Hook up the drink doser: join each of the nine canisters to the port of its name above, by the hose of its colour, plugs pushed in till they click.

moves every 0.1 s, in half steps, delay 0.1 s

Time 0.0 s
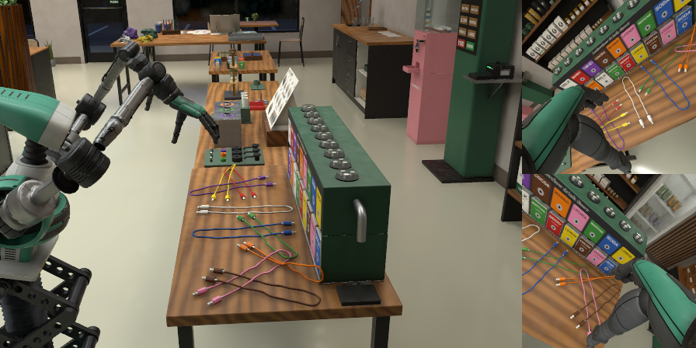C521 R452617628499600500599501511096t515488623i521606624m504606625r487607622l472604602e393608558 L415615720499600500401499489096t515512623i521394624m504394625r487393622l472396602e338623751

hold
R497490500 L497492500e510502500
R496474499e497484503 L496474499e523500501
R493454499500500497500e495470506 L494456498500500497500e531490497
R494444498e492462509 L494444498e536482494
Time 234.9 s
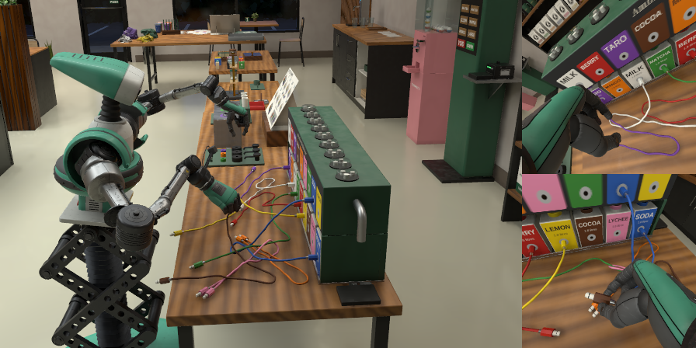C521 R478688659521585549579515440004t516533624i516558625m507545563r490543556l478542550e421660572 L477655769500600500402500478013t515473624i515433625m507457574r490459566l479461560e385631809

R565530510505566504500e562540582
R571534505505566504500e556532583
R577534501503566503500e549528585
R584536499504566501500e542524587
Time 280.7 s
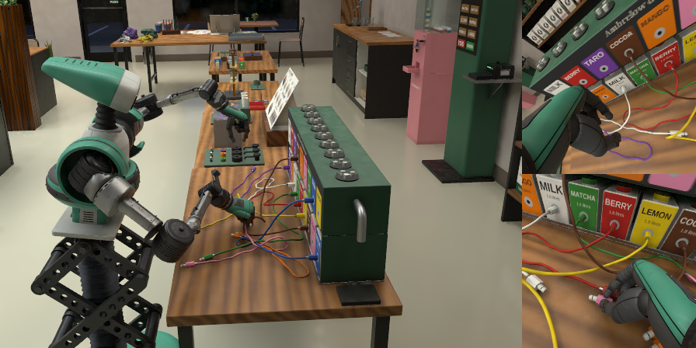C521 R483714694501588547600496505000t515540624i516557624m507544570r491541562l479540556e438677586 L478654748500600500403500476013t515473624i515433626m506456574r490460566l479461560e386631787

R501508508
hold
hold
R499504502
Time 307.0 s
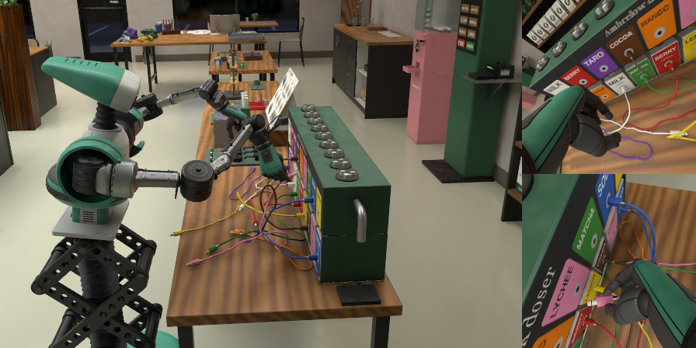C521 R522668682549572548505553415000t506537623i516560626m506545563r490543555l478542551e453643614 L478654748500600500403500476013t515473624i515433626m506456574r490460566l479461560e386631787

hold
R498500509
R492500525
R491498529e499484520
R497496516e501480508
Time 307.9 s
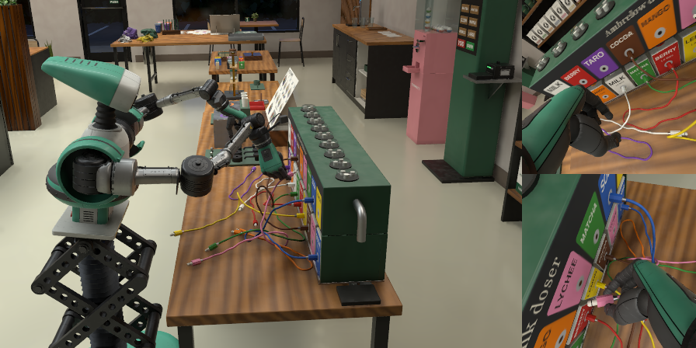C521 R523668683550572548505553415000t506537623i516560626m506545563r490543555l478542551e454641614 L478654748500600500403500476013t515473624i515433626m506456574r490460566l479461560e386631787

hold
R500500500
R500500500
R498498499498500499500
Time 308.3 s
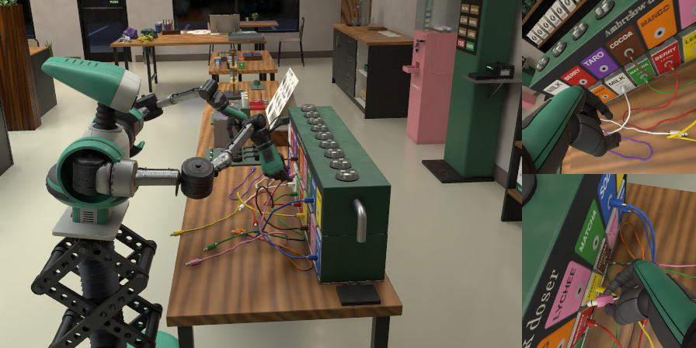C521 R523668682549572548505553415000t506537623i516560626m506545563r490543555l478542551e454641613 L478654748500600500403500476013t515473624i515433626m506456574r490460566l479461560e386631787

R487492494488500498500
R472492490477500496500
R463522485464502496500t514531486
R465564479457502495500
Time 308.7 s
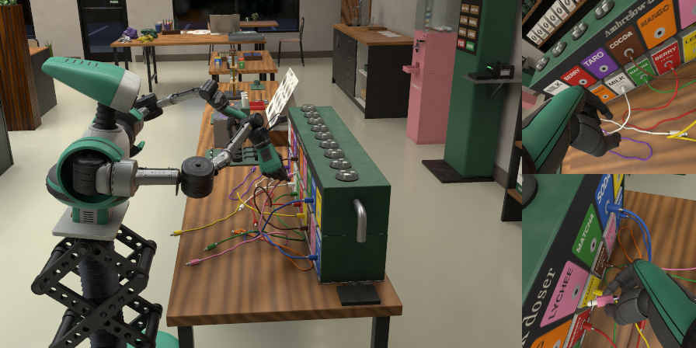C521 R520668680551576540506544410000t506537623i516560626m506545563r490543555l478542551e454640614 L478654748499600500403500476013t515473624i515433626m506456574r490460566l479461560e386631787

R474596478459502497500
R481608482464500496500e492532516
R484610484468500497500t513525491i504474489e492528519
R486610486471500497500t511516495i502482493m500500499e488532524
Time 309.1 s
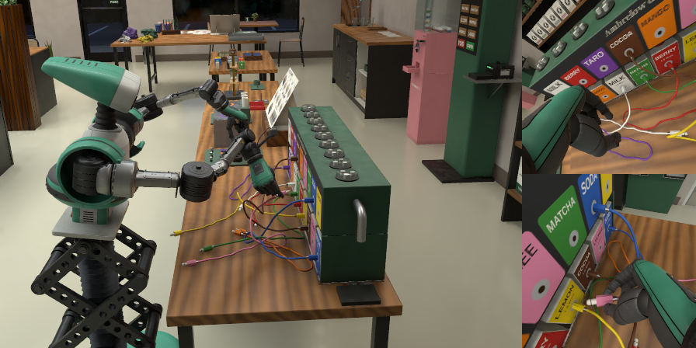C521 R515687676553583518506517402001t508537624i516560626m506545563r490543555l478542551e452646617 L478654748499600500403500476013t515473624i515433626m506456574r490460566l479461560e386631787

R488610490476502498500t510519493i503480492e484542531
R492602491478502498500t505518494i503483494e478548533
R495590493483500499500t501522492i504481493e476550532
R495570496488500498500t500525490i504478491m500500501e475548526
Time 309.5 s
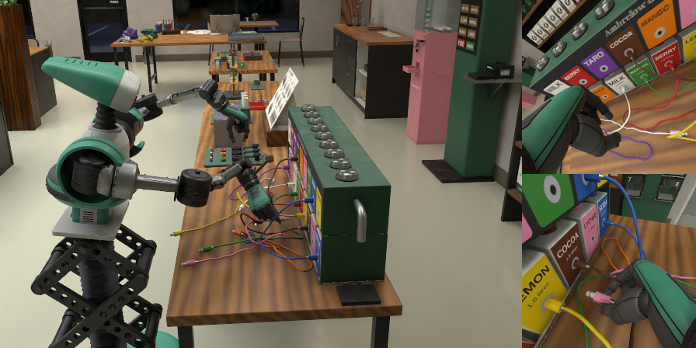C521 R513709673554584503505500400004t515534625i516560626m506545562r490543555l478542551e448656624 L478654748499600500403500476013t515473624i515433626m506456574r490460566l479461560e386631787

R497542497495500503500t500528488i504475489e482530519
R498516499498500509500t504530487i501472486e491510511
R501500498500500513500t506527489i497475488
R501502498500500513500t507530488i504472487
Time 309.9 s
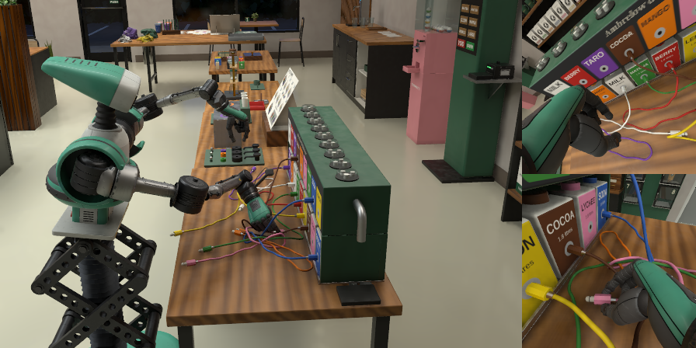C521 R512716672552586500506497400003t511535625i516559626m506545563r490543555l478542550e446659627 L478654748500600500403500476013t515473624i515433626m506456574r490460566l479461560e386631787

Rt507532486i505469485
Rt506534485i504468484
hold
hold
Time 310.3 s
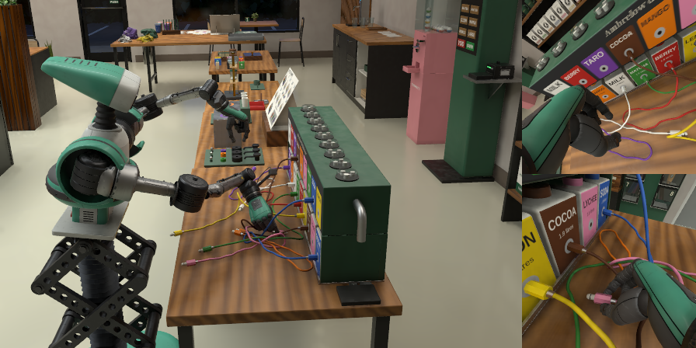C521 R512716672548588500506497400003t512535625i516559626m506545563r490543555l478542551e446659628 L478654748500600500403500476013t515473624i515433626m506456574r490460566l479461560e386631787

hold
R500476500
R497446500504500501500
R495416503510500498500t507531487i505471486
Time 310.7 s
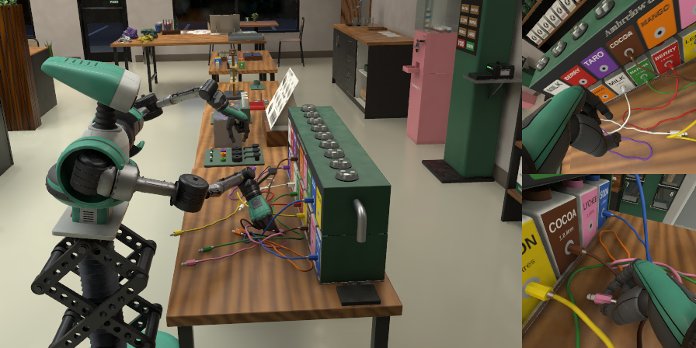C521 R512709673547588501505499400003t511535625i516559626m506545563r490543555l478542551e447657626 L478654748499600500403500476013t515473624i515433626m506456574r490460566l479461560e386631787

R493404505517502496500t507527490i504475489m500500499e525462461
R496394507524502494500t508529488i505472487e525454461
R500390510526502493500t508532486i506469485e521454463
R503390515533502491500t508534485i506468484e514462467
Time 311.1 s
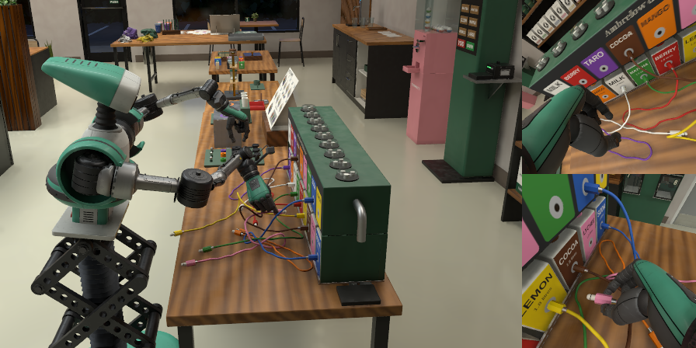C521 R511688675552584515505515401003t511535625i516559626m507545562r490543555l478542551e452649618 L478654748500600500403500476013t515473624i515433626m506456574r490460566l479461560e386631787

R507396519539504491500t507531487i505471486e512470473
R522406524546504489500t507523492i504479492
R535426524549504488500t507517495i502484494
R549452520540502489500t510520494i501481493
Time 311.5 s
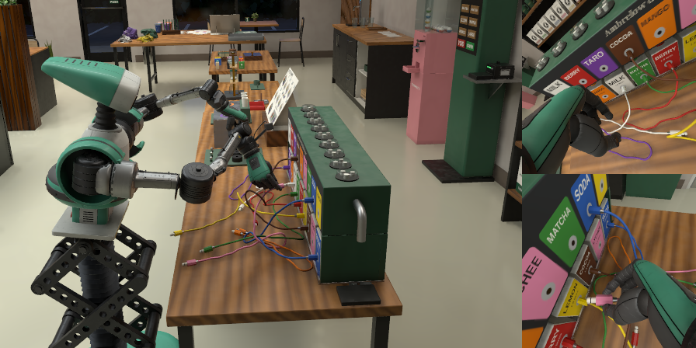C521 R516672680558574535504541409002t508536624i518559626m507545562r490543555l478542551e453645613 L478654748500600500403500476013t515473624i515433626m506456574r490460566l479461560e386631787

R553478515529502493500t510522492i501477490
R536494509517500496500t511526490i504474489m500500501
Rt511528488i503471486
Rt511519493i496479490
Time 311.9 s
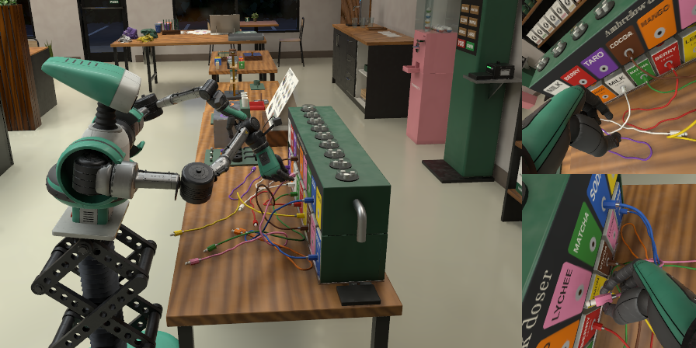C521 R523669682560566545505553415000t506538623i520559626m506545563r490543555l478542551e453645613 L478654748500600500403500476013t515473624i515433626m506456574r490460566l479461560e386631787

Rt514514496i499483493
Rt515515496
Ri502483494
R500500500t510517495i502483494
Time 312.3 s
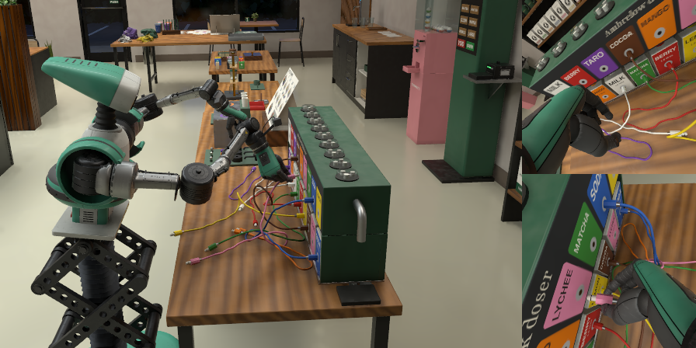C521 R523669682561566545505553415003t512535625i516560626m507545563r490543555l478542551e453645613 L478654748500600500403500476013t515473624i515433626m506456574r490460566l479461560e386631787

Rt508521493i503480492
Rt507524492i504477491
Rt508526490i505474489
Rt508529488i506471487
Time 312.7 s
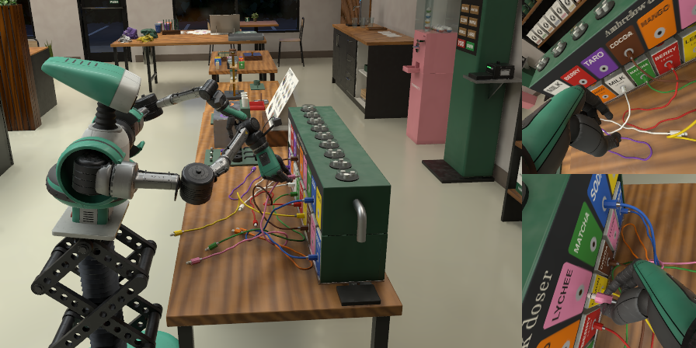C521 R523669682561566545505553415003t512535625i515560626m507545563r490543555l478542551e453645613 L478654748500600500403500476013t515473624i515433626m506456574r490460566l479461560e386631787

Rt509532486i507468485
R490494497493502499500t509533485i507467484
R476486491482502500500
R467506486469500500500t509530487i506470486
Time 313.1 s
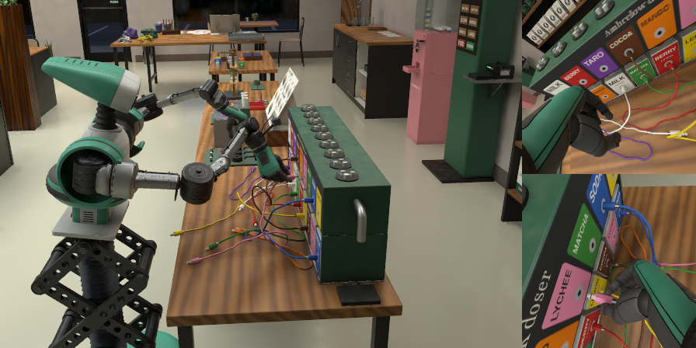C521 R521668681561568541505548413003t511535625i515560626m507545563r490543555l478542551e453644613 L478654748499600500403500476013t515473624i515433626m506456574r490460566l479461560e386631787

R464546481459500500500t509533485i507468484e498502509
R469584477456500500500e494518511
R477600478460500501500e491530514
R483608480466500500500e489538517
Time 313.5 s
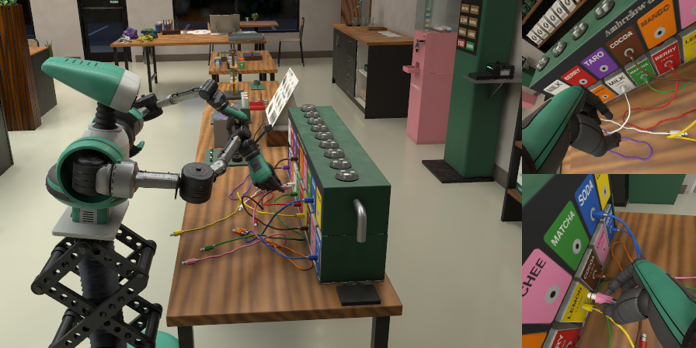C521 R515682676561577521506522403003t512535625i515560626m507545563r490543555l478542551e452647615 L478654748500600500403500476013t515473624i515433626m506456574r490460566l479461560e386631787

R486612483470500501500t507525490i505475489m500500499e488542521
R489610488473500501500t506516495i503483494e484540526
R491608490476500501500e480540530
R494596492482500500500t504519494i503481493e477544531
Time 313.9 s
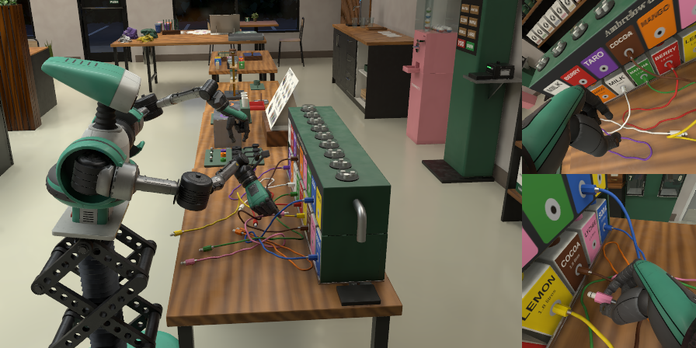C521 R512707673560580504506501400004t515534625i516560626m507545562r490543555l478542551e449655621 L478654748500600500403500476013t515473624i515433626m506456574r490460566l479461560e386631787

R495580493487500500500t503523492i504478492e474546528
R497552497491500505500t502526490i505475490m500500501e481532523
R501522498496500515500t502529488i505473488e492508516
R503502500499500520500t502527489i504475489
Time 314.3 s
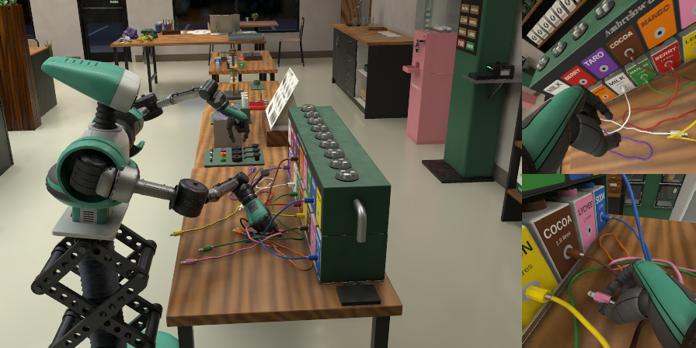C521 R512716672557582500506496400004t515534625i515560626m507545563r490543555l478542551e446661626 L478654748499600500403500476013t515473624i515433626m506456574r490460566l479461560e386631787

R504498498499500523500t503529488i505473488
R501498498499500517500t504532486i506470486
Rt504535484i506467484
hold
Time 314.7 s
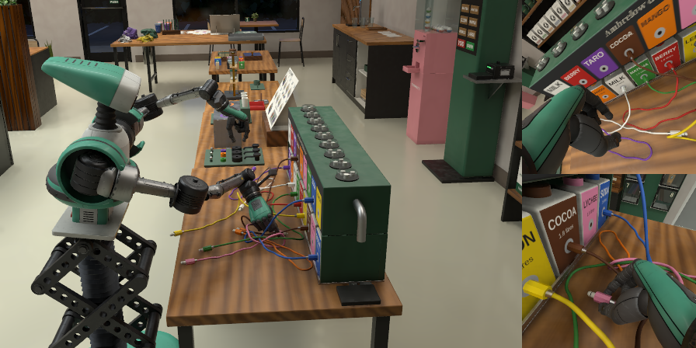C521 R512716672547588499506496400004t515534625i516559626m507545563r490543555l478542551e446660627 L478654748500600500403500476013t515473624i515433626m506456574r490460566l479461560e386631787

R500500500t504531487i506471487
Rt502523492i504479492m500500499
Rt502519494i503483494
R500494500
R497470500503500500500t502521493i502481493
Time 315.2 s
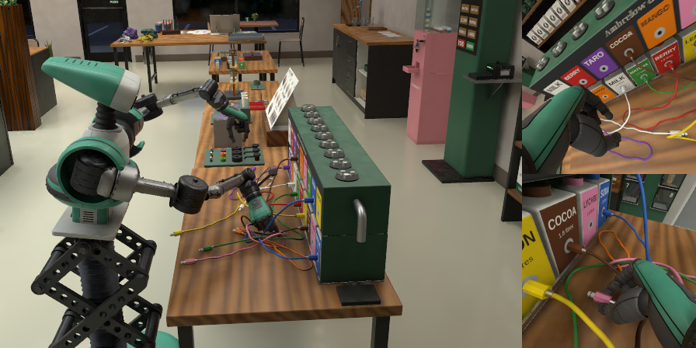C521 R512716672547588499506496400004t515533625i516560626m507545562r490543555l478542551e446660628 L478654748500600500403500476013t515473624i515433626m506456574r490460566l479461560e386631787

R494442501507500498500t501519494i502483494
R495416503512502495500m500500501e522468467
R495402506518502494500t502521493i503481493e528446463
R497392510522502492500t503524491i504478491e528432463
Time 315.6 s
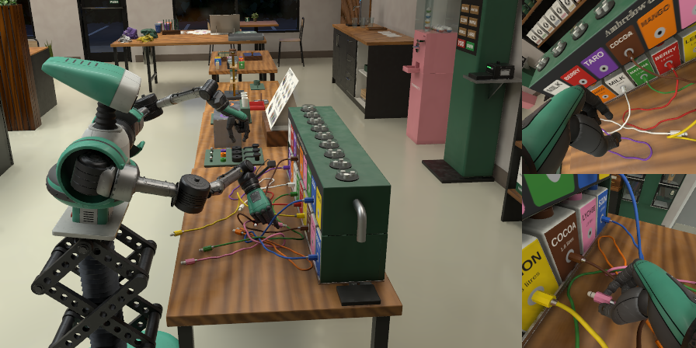C521 R511703673549587504505502400004t514533625i515560626m507545562r490543555l478542551e450654621 L478654748500600500403500476013t515473624i515433626m506456574r490460566l479461560e386631787

R497390513528502492500t504527490i505475490e522438464
R502390517533502491500t504530488i505472488e516454469
R509394520540504489500t505532486i506470486e510468472
R522406526546504486500t504524491i504477490m500500499e506482477
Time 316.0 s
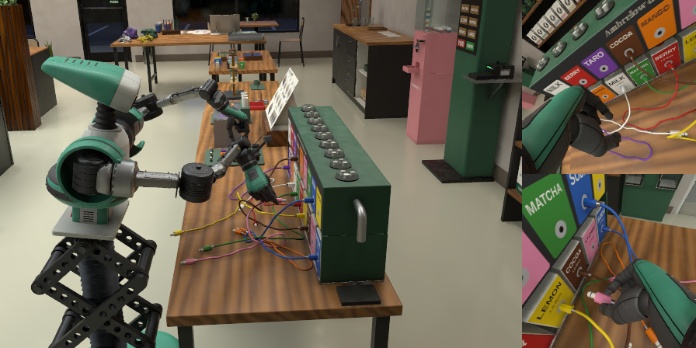C521 R511681677554581521504522403003t513534625i515560626m507545563r490543555l478542551e453643615 L478654748500600500403500476013t515473624i515433626m506456574r490460566l479461560e386631787

R534426528548504486500t505518494i503482493e502504486
R548456524541504488500t508520493i501479491e498518496
R551482517529502490500t511522492i497477490e497518503
R535496508515500494500t513526490i503473488m500500501
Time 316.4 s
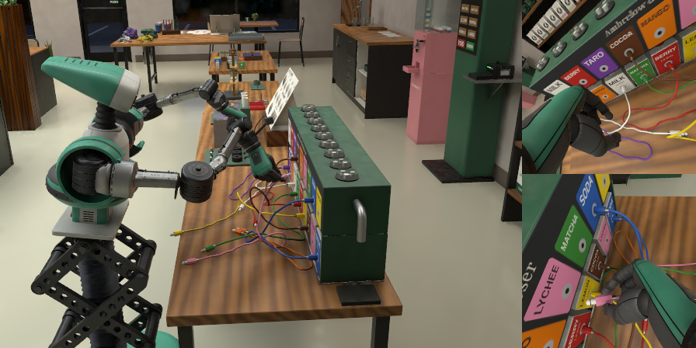C521 R521668683563565542505551414002t509535624i515560626m507545562r490543555l478542551e453645613 L478654748499600500403500476013t515473624i515433626m506456574r490460566l479461560e386631787

Rt513529488i506471487
Rt513532486i507468485
Rt512533485i507467484
hold
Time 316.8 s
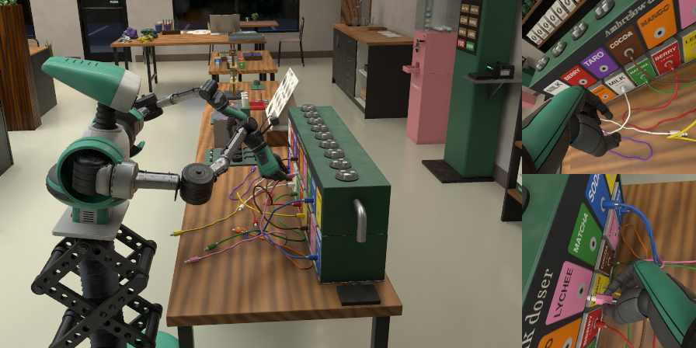C521 R522668683563564544506553416002t511535625i515560626m507545563r490543555l478542551e453645613 L478654748500600500403500476013t515473624i515433626m506456574r490460566l479461560e386631787

R504504498
R511508496
R516512493
R518512494t513533485i507468484
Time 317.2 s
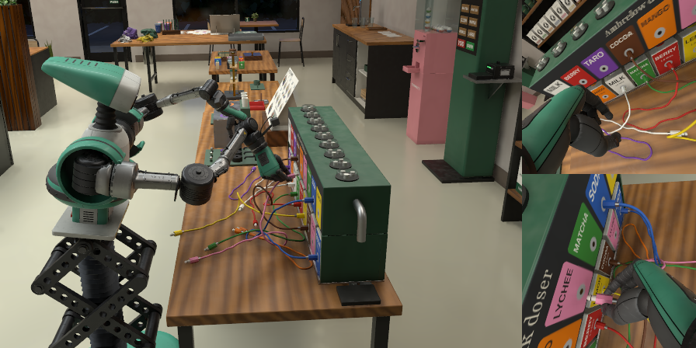C521 R524669683563564544506553415002t511535624i515560626m507545563r490543555l478542551e453646613 L478654748500600500403500476013t515473624i515433626m506456574r490460566l479461560e386631787

R517508496500502500500
R514502499
R513498500
R513498500
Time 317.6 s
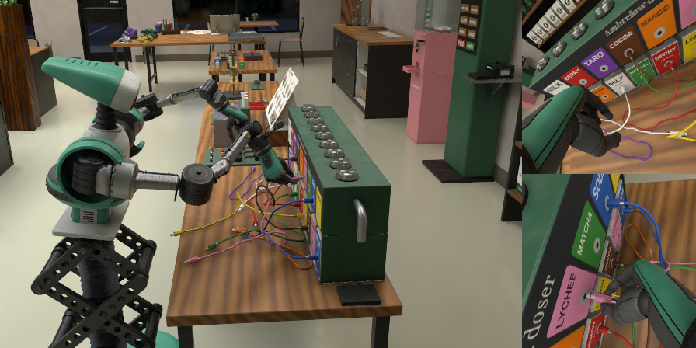C521 R527671682564564544505553415003t514535625i515560626m507545563r490543555l478542551e453646614 L478654748500600500403500476013t515473624i515433626m506456574r490460566l479461560e386631787

R509498502
hold
hold
hold
